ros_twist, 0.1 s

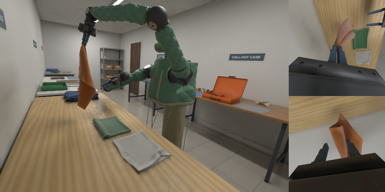R 638 -111 1055, 92 0 -40, 0 100 0, 56. L 786 -73 1375, 29 -1 -96, -87 43 -27, 5. Base. Camera 983 1009 1264, -55 -80 -24, -83 55 6

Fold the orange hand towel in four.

right_twist: {linear: {x: 0.001, y: 0.000, z: 0.009}, angular: {x: -0.01, y: 0.10, z: 0.00}}
right_gripper: {position: 0.059}
left_twist: {linear: {x: -0.001, y: -0.002, z: 0.014}, angular: {x: -0.12, y: -0.18, z: 0.48}}
left_gripper: {position: 0.000}
cmd_vel: {linear: {x: 0.000, y: 0.000}, angular: {z: 0.00}}
